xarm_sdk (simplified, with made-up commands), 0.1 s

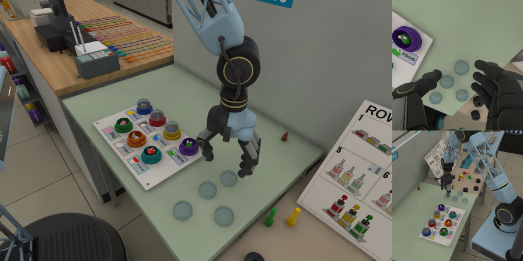R 656 -223 79, 2 -2 -100, 73 -68 3, 72, tips 0 -49 175, 30 46 178, 0 46 178, -30 46 178. Base. Camera 381 -567 548, 35 67 -65, 90 -44 2
arm.set_servo_cartesian([656.3, -223.0, 79.4, 178.5, 0.0, 46.8])
arm.set_gripper_position(401)
arm.move_thumb(0.0, -48.6, 175.2)
arm.move_index(30.3, 46.1, 177.7)
arm.move_middle(0.0, 46.4, 178.0)
arm.move_ring(-30.3, 46.5, 177.7)
base.move(0.0, 0.0, 0.0)

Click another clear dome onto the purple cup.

arm.set_servo_cartesian([660.7, -235.5, 64.2, 178.0, 0.0, 46.0])
arm.set_gripper_position(406)
arm.move_thumb(0.0, -49.1, 175.3)
arm.move_index(30.3, 46.4, 177.8)
arm.move_middle(0.0, 46.4, 178.1)
arm.move_ring(-30.3, 46.8, 177.7)
base.move(0.1, 0.0, 0.0)
